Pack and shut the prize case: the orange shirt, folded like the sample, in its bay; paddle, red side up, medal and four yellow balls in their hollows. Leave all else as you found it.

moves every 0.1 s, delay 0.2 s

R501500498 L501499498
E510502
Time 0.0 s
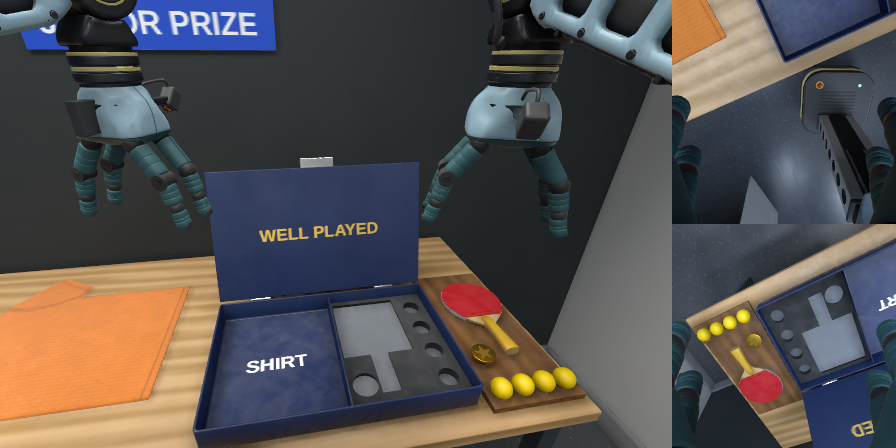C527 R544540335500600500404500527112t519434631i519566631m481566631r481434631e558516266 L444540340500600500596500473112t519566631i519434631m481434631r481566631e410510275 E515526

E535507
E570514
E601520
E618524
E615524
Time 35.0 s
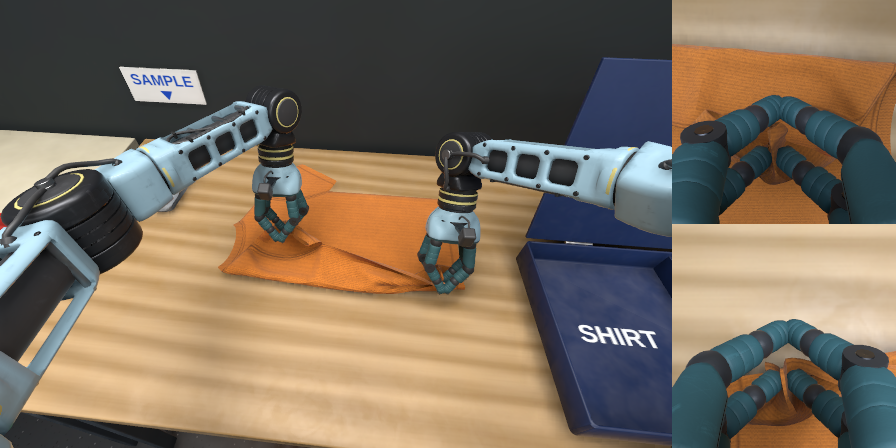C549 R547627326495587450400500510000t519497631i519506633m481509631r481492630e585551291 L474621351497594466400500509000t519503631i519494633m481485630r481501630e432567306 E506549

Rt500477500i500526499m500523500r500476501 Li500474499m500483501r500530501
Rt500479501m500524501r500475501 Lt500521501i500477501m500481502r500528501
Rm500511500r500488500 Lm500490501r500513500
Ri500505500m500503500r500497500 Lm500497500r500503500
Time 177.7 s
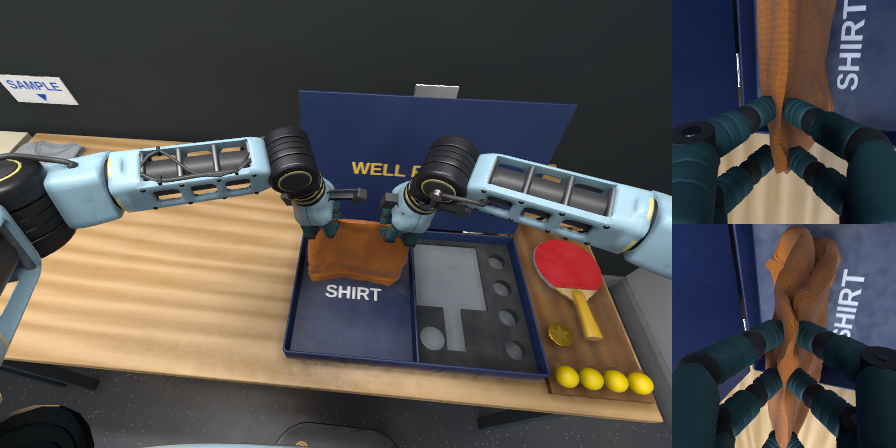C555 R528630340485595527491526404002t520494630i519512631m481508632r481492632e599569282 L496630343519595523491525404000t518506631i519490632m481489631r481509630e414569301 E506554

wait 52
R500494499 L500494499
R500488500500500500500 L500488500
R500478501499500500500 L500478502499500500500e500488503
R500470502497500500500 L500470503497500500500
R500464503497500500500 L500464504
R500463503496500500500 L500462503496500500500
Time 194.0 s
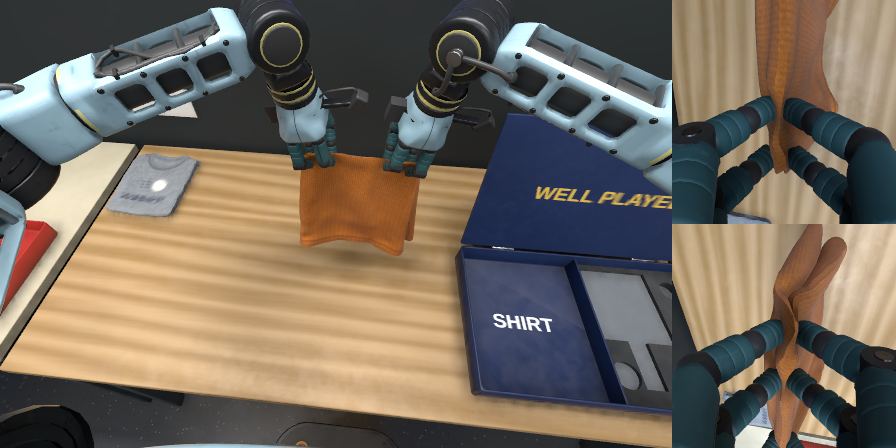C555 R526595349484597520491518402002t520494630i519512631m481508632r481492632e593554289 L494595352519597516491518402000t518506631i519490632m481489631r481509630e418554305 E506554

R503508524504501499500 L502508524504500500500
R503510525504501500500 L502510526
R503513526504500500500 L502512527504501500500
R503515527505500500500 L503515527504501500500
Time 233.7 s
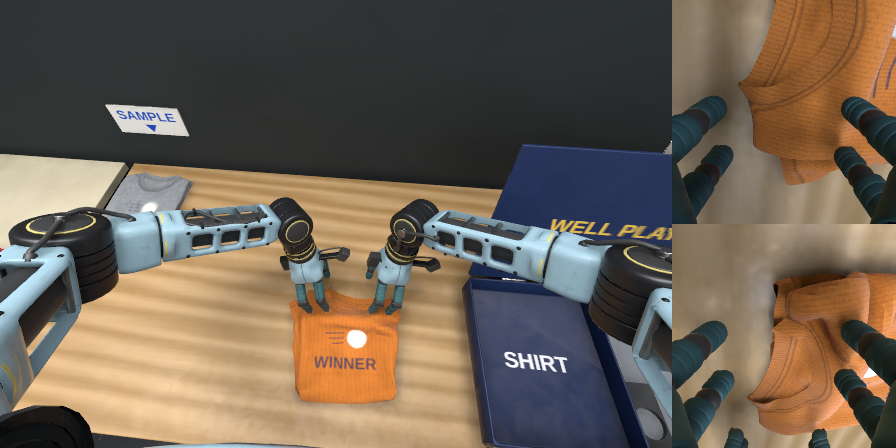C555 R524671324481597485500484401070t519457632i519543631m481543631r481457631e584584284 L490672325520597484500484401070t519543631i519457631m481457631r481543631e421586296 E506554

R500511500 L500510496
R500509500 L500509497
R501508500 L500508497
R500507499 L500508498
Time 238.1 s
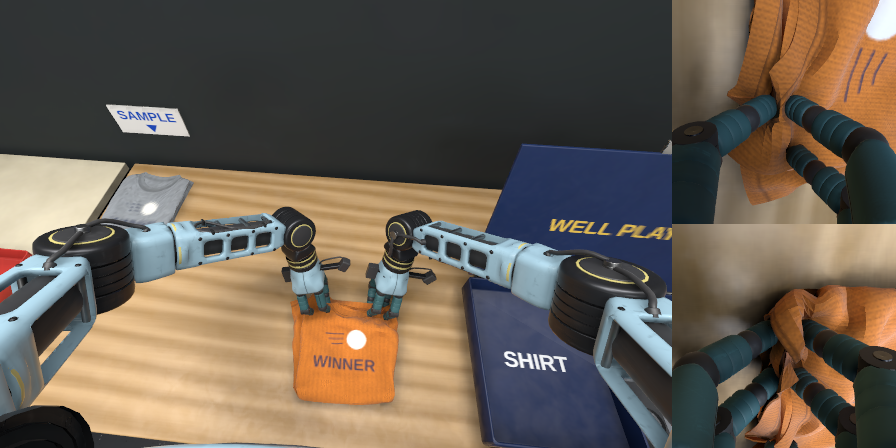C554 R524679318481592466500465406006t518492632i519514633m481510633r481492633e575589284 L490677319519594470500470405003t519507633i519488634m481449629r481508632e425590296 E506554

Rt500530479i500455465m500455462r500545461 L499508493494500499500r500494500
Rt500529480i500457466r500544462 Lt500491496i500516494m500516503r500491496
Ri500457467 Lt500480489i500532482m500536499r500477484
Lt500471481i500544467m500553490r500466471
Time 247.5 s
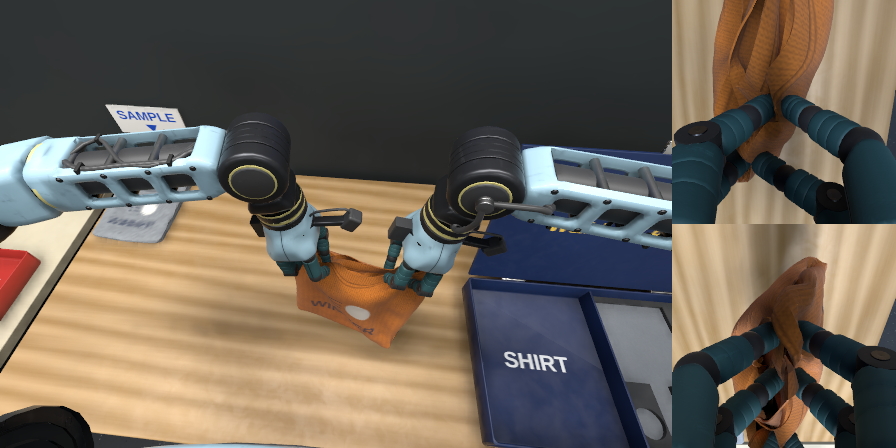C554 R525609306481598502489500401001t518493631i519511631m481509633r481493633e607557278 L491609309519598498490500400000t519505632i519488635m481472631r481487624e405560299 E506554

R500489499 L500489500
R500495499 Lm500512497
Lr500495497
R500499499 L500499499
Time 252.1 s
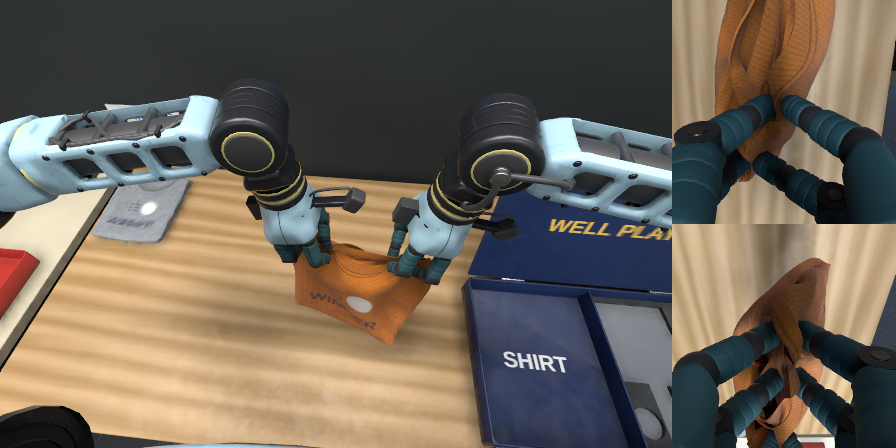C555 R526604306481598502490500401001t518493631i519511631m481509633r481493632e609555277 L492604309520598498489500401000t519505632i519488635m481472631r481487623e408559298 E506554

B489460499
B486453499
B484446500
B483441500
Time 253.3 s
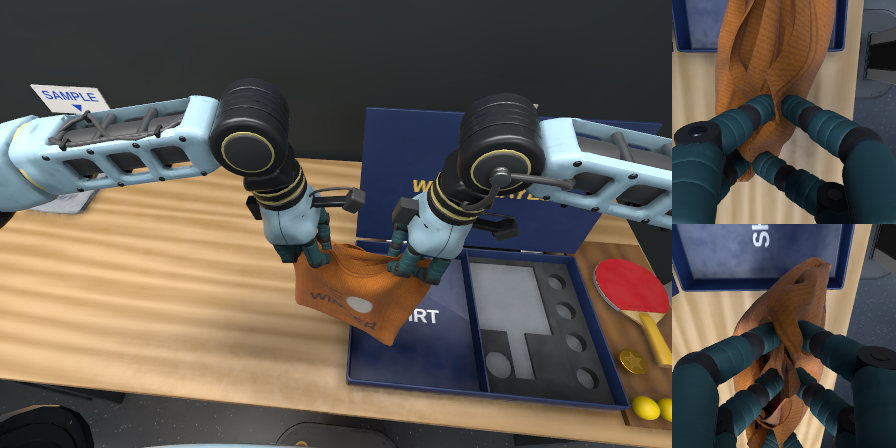C554 R525604306481598502490500401001t518493631i519511631m481509633r481493632e607555278 L491604310519598498489500401000t519505632i519488635m481472631r481487623e406559299 E506554

B485451499
B487458500
B490466500
B493474500
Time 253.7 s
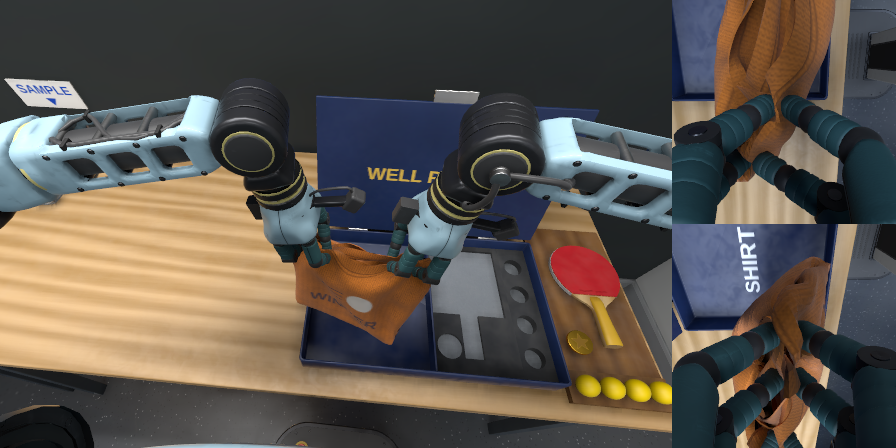C554 R525604306480598502490500401001t518493631i519511631m481509633r481493632e606555278 L491604310519598498489500401000t519505632i519488635m481472631r481487623e405559299 E506554

B495483499
B498492500
hold
hold
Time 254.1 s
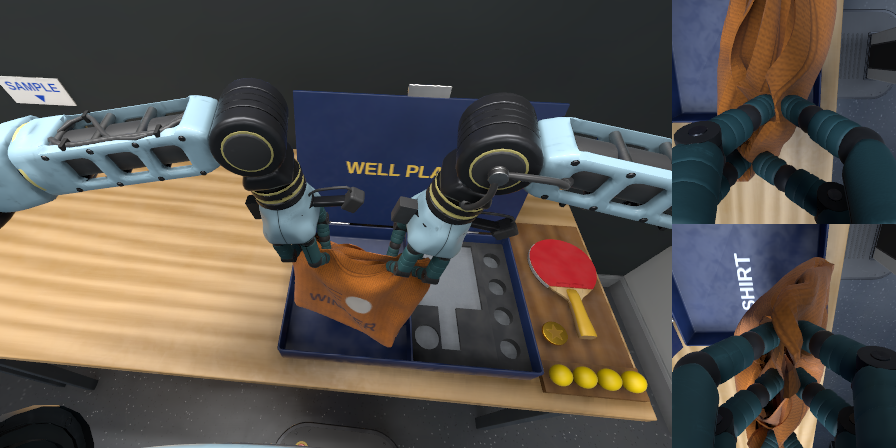C554 R525604306480598502490500401001t518493631i519511631m481509633r481493632e605555279 L491604310519598498489500401000t519505632i519488635m481472631r481487623e404559299 E506554

hold
Rr500543463
hold
hold
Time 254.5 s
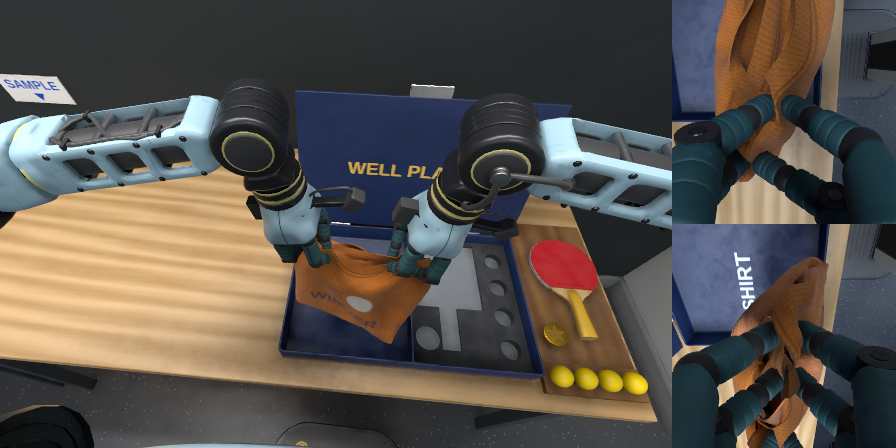C555 R525604306481598502490500401001t518493631i519511631m481509633r481493632e608555278 L492604310519598498489500401000t519505632i519488635m481472631r481487623e407559299 E506554

hold
hold
hold
hold
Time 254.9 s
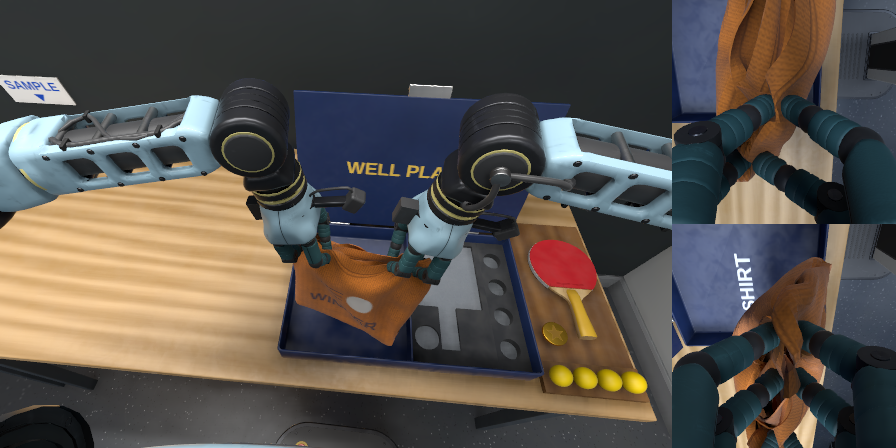C554 R525604306481598502490500401001t518493631i519511631m481509633r481493632e607555278 L491604310519598498489500401000t519505632i519488635m481472631r481487623e406559299 E506554

hold
hold
hold
hold
R500501499500499500500 L500501498500499500500
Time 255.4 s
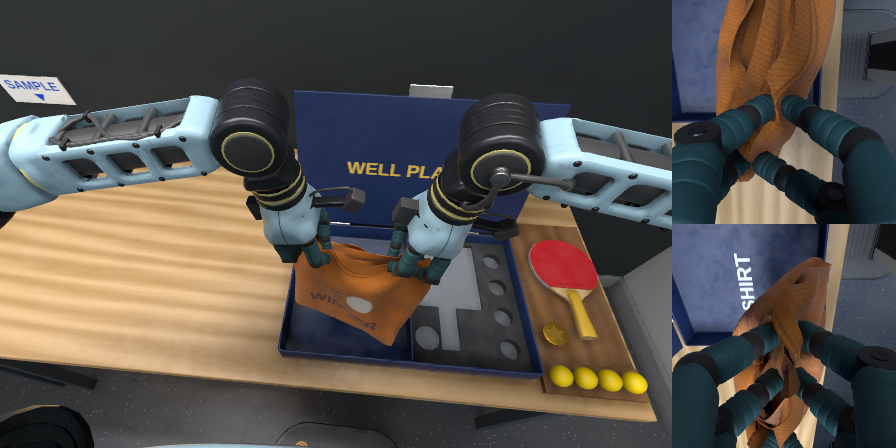C554 R525604306481598502490500401001t518493631i519511631m481509633r481493632e607555278 L491604310519598498489500401000t519505632i519488635m481472631r481487623e406559299 E506554

R500502500500498500500 L500502497500498500500
R500504501500496500500 L500504496500496500500
R501506502500495500500 L501506496500495500500
R501507502501494500500 L501507495500494500500
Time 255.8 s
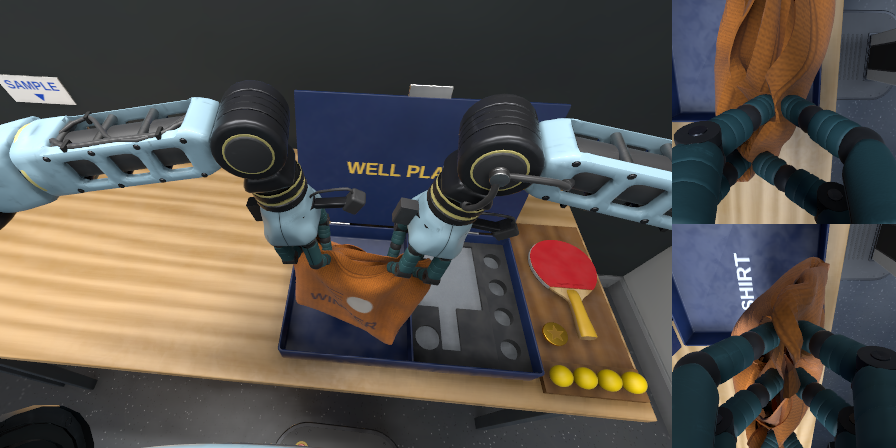C554 R525604306481598501491500400001t518493631i519511631m481509633r481493632e607555278 L492604309519598498491500400000t519505632i519488635m481472631r481487623e406559299 E506554

R501508503501493500500 L501508495500493500500
R501508503501493500500 L501508494500493500500
R501509503500493500500 L500509494500493500500
R501509503500493499500 L500509494500493500500
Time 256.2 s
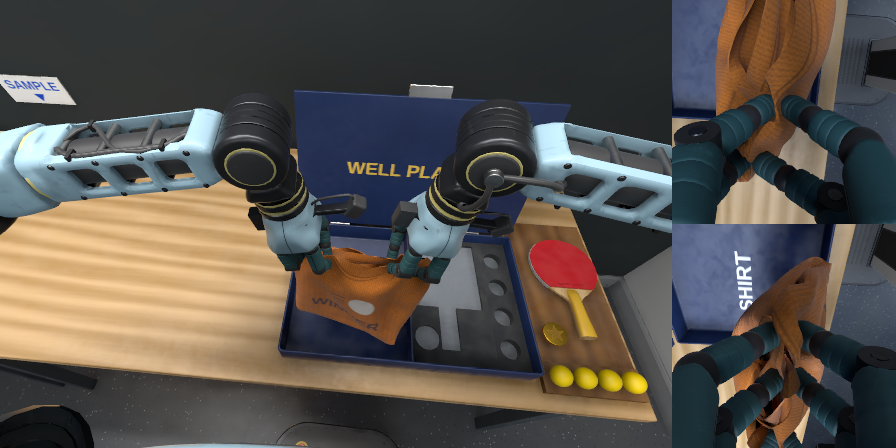C554 R526607307480598500498500400001t518493631i519511631m481509633r481493632e607556278 L492607308519598499497500400000t519505632i519488635m481472631r481487623e406560299 E506554

R500509503500493499500 L501509494500492500500
R500508503501493500500 L501509494500492500500
R500508503501493500500 L501508494500493500500
R501508503501493500500 L501508495500493500500
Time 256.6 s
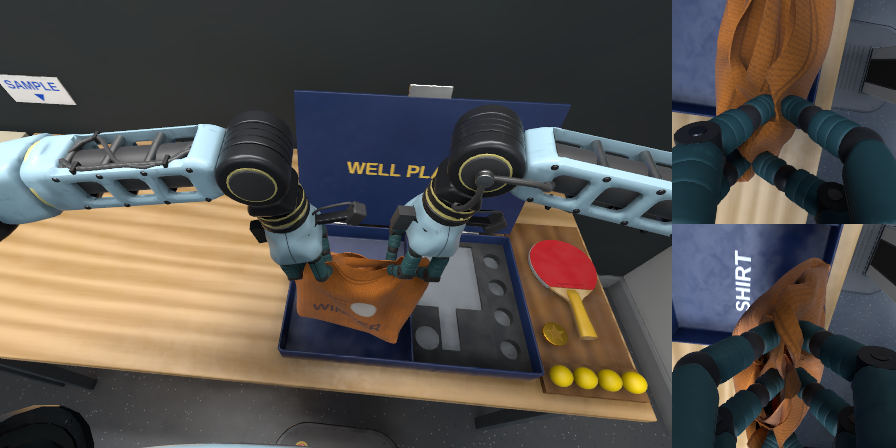C554 R526610309481598499506500400001t518493631i519511631m481509633r481494632e606557279 L492610307519598501506500400000t519505632i519488635m481472631r481487623e406561299 E506554

R501508502500493500500 L501508495500493500500
R501506502500494500500 L500507496500494500500
R500505501500496500500 L500505496
L500502497501498500500
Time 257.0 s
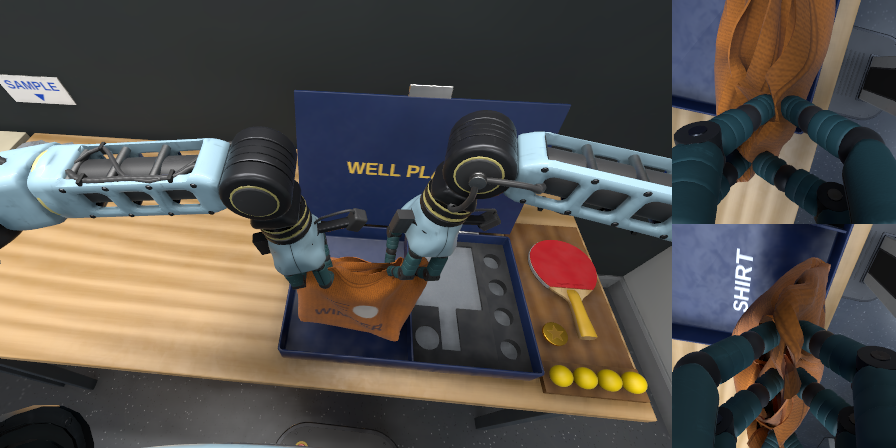C554 R526613310481598497514500401001t518493631i519511631m481509633r481494632e606559279 L493613305519598502515499401000t519505632i519488635m481472631r481487623e406563298 E506554

R500501499
L500500498
hold
hold
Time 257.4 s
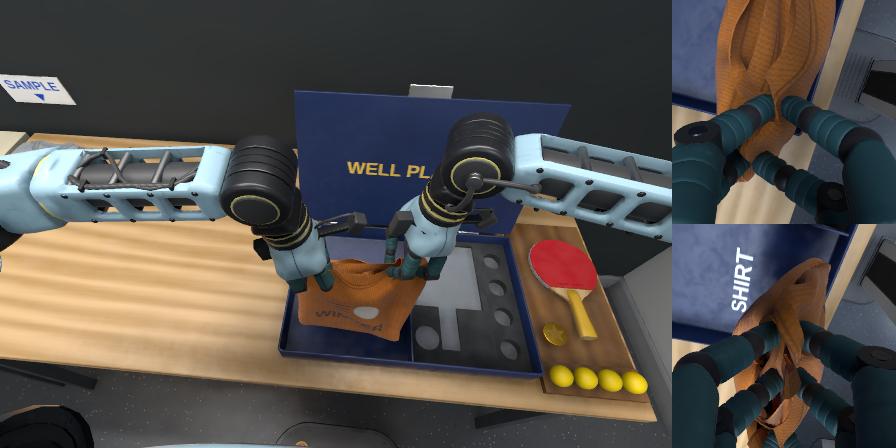C554 R526614311481598497516500401001t519493631i519511631m481509633r481494632e605559279 L493613305519598503516500401000t519505632i519488635m481472631r481487623e406563298 E506554

R500499499500499500500
hold
hold
hold
R499502498 L499502498500499500500
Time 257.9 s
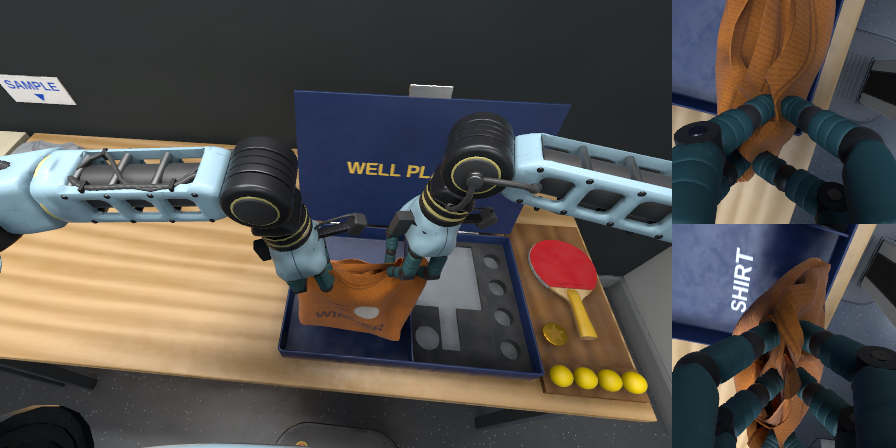C554 R526613311481598497517500401001t519493631i519511631m481509633r481494632e605559279 L493614305519598503516500401000t519505632i519488635m481472631r481487623e406564298 E506554

R498505497 L498505496
R497509497 L497509495
R497512496500499500500 L497512494500499500500
R496515497501498500500 L497516494
R496518497 L496520494500498500500
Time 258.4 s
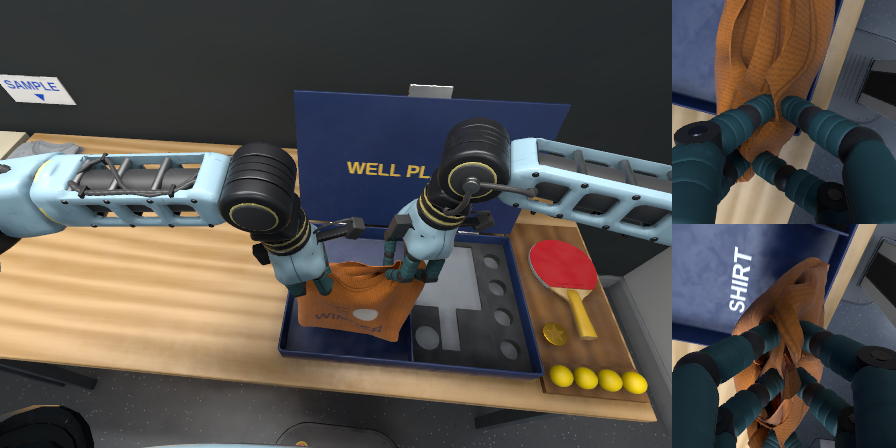C554 R525616310481598496517500401001t519493631i519511631m481509633r481494632e605560279 L492616304519598503517500401000t519505632i519488635m481472631r481487623e405565298 E506554

R496522497500498500500 L496523495500498500500
R497525498500498500500 L497526497499498500500
R498527500499499500500 L498528500498499500500
R500528502498500500500 L499529505498500499500t500480489i500535480m500515496r500493495
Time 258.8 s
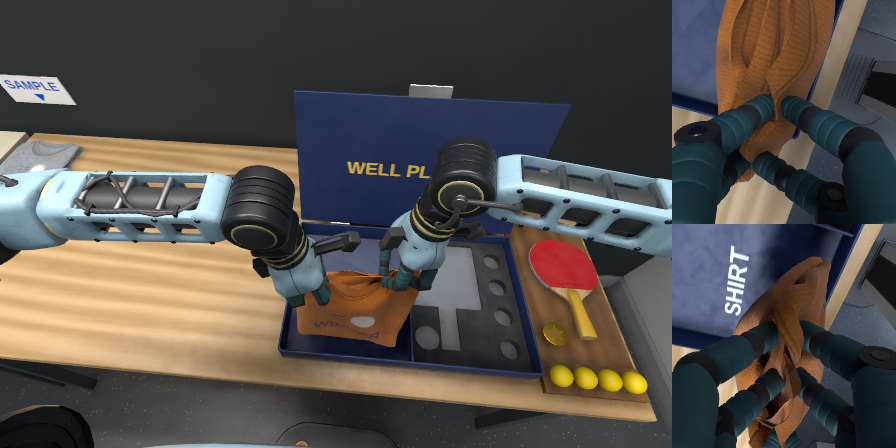C554 R524623309481598496519500402001t519493631i519511631m481509633r481494632e604563280 L491623303519598503519500402000t519505632i519488635m481472631r481487623e404568296 E506554

R501527505497501499500 L500528509497502499500t500477487i500539476m500520494r500489492e502507499
R501525508497502499500 L500525513497503499500t500474485i500543472m500524492r500486489
R501522513497503499500 L501521518496503499500t500472482i500546467m500528489r500483485
R502520517496504499500 L501518522496504499500t500470479i500549462m500532486r500480482
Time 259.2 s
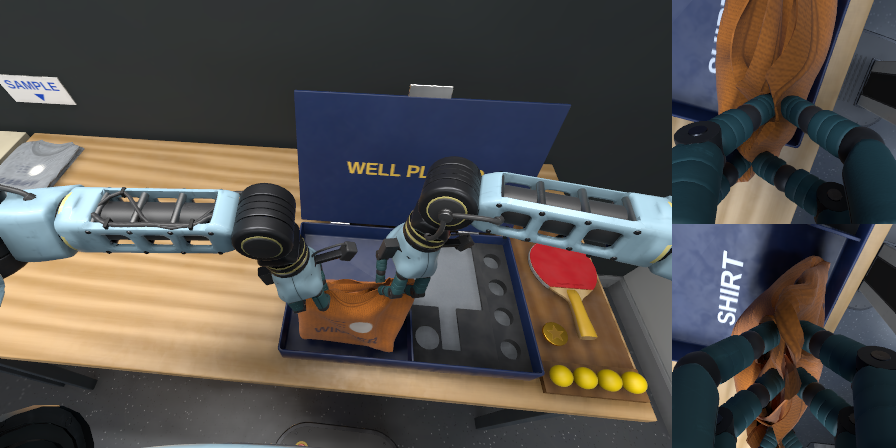C554 R524631311482598493519497402001t519493631i519511631m481509633r481494632e602567281 L491632305519598500518496402000t519505632i519488635m481472631r481487623e405571295 E506554

R502518520496505499500 L501516525496504499500t500467476i500551457m500536483r500478478
R503517521497505499500 L501516526497504499500
R502517522497504500500 L500516526497503500500t500467477i500551458
R502518521498504500500 L501516525498503500500
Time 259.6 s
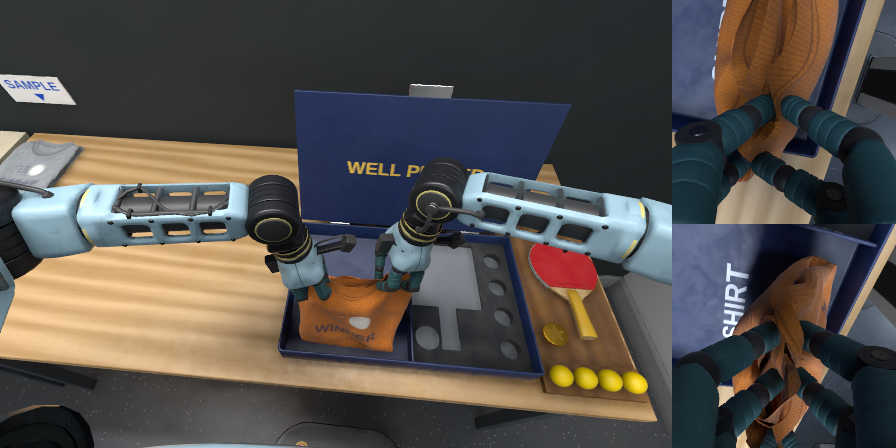C554 R525638317483598489514492401001t518493631i519511631m481509633r481494632e598570283 L491638313520598494513491401000t519505632i519489635m481473630r481486623e407572296 E506554

R502518521498503500500 L501516524498503500500
R502518521499504500500 L501517524498503499500
R502518520498504500500 L501518523498503499500
R501518520 L501518523499503499500
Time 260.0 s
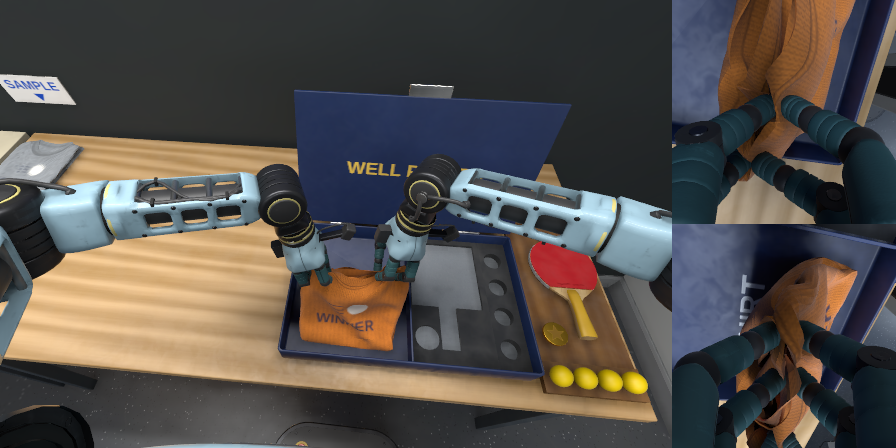C555 R525643323482597487510489401001t518493631i519511631m481509633r481494632e594572284 L492643320520598491510488401000t519505632i519489635m481473630r481486623e410574297 E506554

R501519519499503499500 L501519522499503500500
R501520518 L501519521500503500500
R501521517500503499500 L500521520500502500500
R501521516 L500521519500502500500
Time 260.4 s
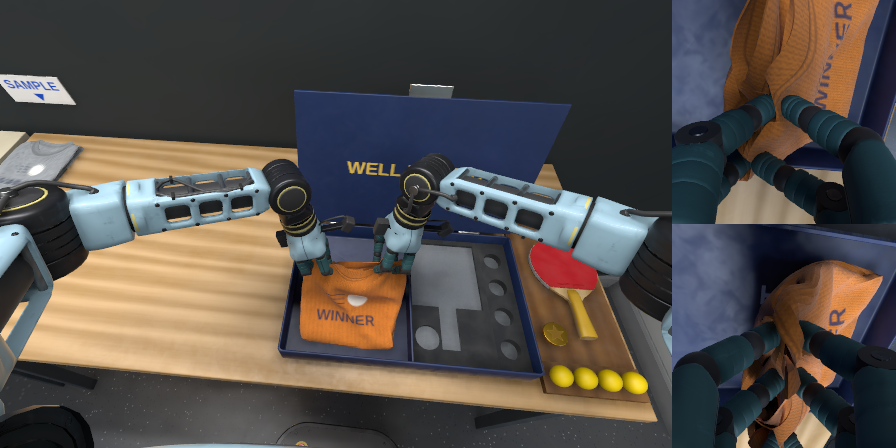C555 R526650331482597485506486401001t518493631i519511631m481509633r481494632e588575286 L492650328520597487506486401000t519505632i519489635m481473630r481486623e416577299 E506554

R501520515501502500500 L500520517
R501518513501502500500 L500519515501502500500
R500516510 L500517512
R500514508 L500515510
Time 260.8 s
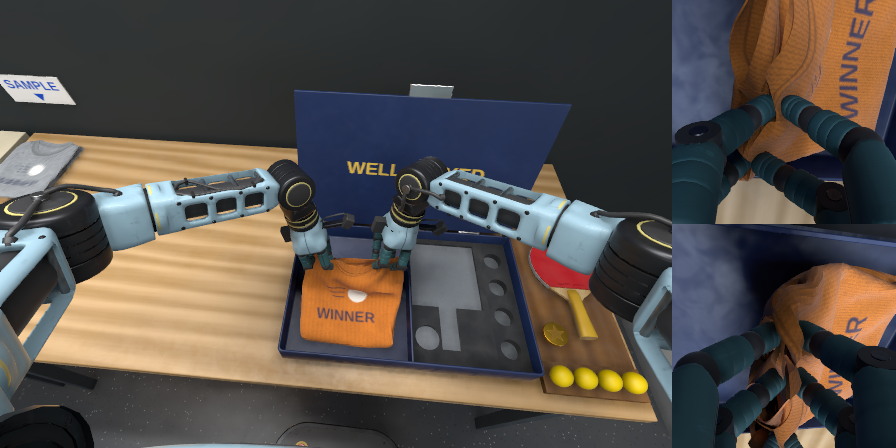C555 R526657336482597485504486401001t518493631i519511631m481509633r481494632e582578288 L492657335520597486504485401000t519505632i519489635m481473630r481486623e422580300 E506554

R500511506501501500500 L500511507501501500500e511502502
R500508504 L500508505t499469479i500549462m500533486r500480482
R500505502 L500505503t499474484i500543471m500524492r500486489
L500502501t500480489i500535480m500514496r500493495
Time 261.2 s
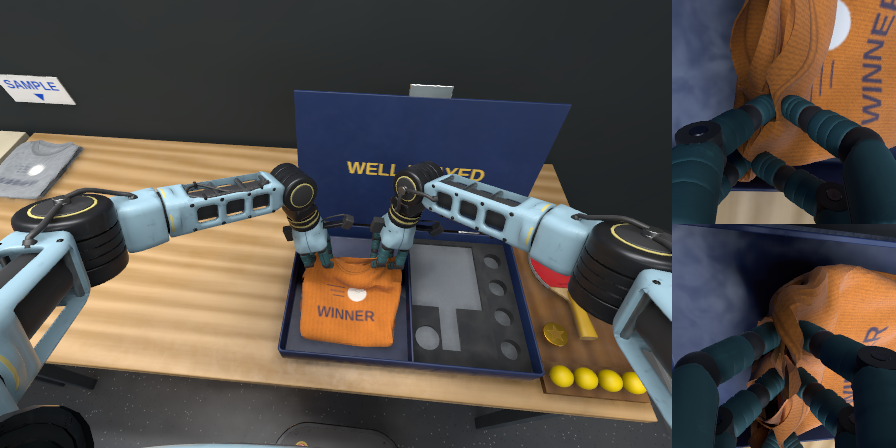C555 R526661339481597486503486401001t518493631i519511631m481509633r481494632e578580288 L492661337520597487503486401000t519505632i519489635m481473630r481486623e424581300 E506554

R500500499 Lt500481490i500533482m500511497r500495497
Lm500512497
hold
hold
hold
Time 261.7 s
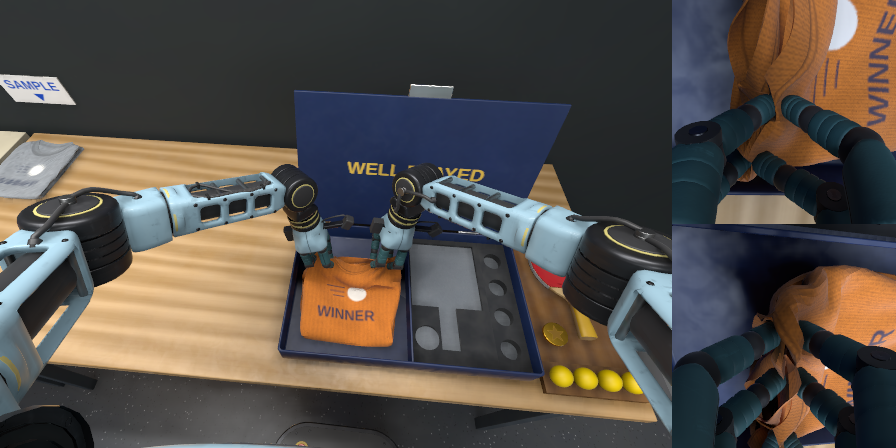C555 R526662339481597486503486401001t518493631i519511631m481509633r481494632e577580288 L492662338519597487503486401000t519505633i519489635m481472631r481487624e426581300 E506554

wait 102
Re499501502 L500499499e501502501
Re501503502 Le499504502
R500498499e503505502 L500498499e498507502
Re505508502 Le496509502
Re506510502 Le496511502
Re506512502 Le495513503
